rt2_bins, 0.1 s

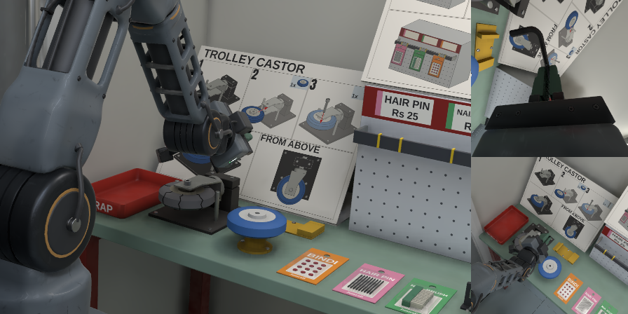R 600 70 993, 95 16 -26, 9 66 74, 6. Camera -504 -614 1342, 81 51 -28, 54 -84 6

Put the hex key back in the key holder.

0 131 126 131 104 134 134 255
